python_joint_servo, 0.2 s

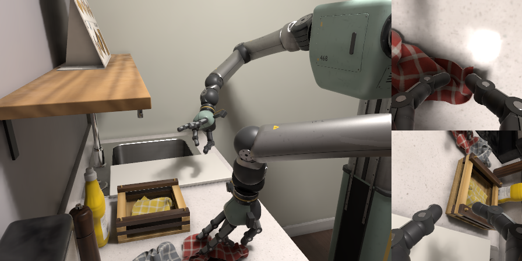R joints 53 68 -82 111 -21 7 86, 523 -153 1074, 35 74 -57, 65 24 72, 35, tips 0 -27 145, 23 101 130, 0 26 147, -23 103 129. L joints 59 40 -80 87 -70 -18 128, 522 192 939, 3 -14 -99, -100 4 -4, 17, tips 0 19 144, 23 -99 133, 0 -15 146, -23 -99 132. Torso joints 939. Base. Camera 774 753 1465, -23 -91 -33, -97 25 -1
right.servo_j([0.922, 1.179, -1.427, 1.931, -0.369, 0.131, 1.501])
right.gripper.move(0.035)
right.move_thumb(0.000, -0.027, 0.145)
right.move_index(0.023, 0.101, 0.130)
right.move_middle(0.000, 0.026, 0.147)
right.move_ring(-0.023, 0.103, 0.129)
left.servo_j([1.029, 0.696, -1.400, 1.522, -1.226, -0.318, 2.233])
left.gripper.move(0.017)
left.move_thumb(0.000, 0.019, 0.144)
left.move_index(0.023, -0.099, 0.133)
left.move_middle(0.000, -0.015, 0.146)
left.move_ring(-0.023, -0.099, 0.132)
torso.move(0.939)
base.move(0.000, 0.000, 0.000)

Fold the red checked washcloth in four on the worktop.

right.gripper.move(0.036)
right.move_index(0.023, 0.103, 0.129)
right.move_ring(-0.023, 0.103, 0.128)
left.servo_j([1.020, 0.691, -1.403, 1.507, -1.210, -0.322, 2.220])
left.gripper.move(0.021)
left.move_thumb(0.000, 0.021, 0.144)
left.move_index(0.023, -0.101, 0.131)
left.move_middle(0.000, -0.017, 0.147)
left.move_ring(-0.023, -0.102, 0.129)
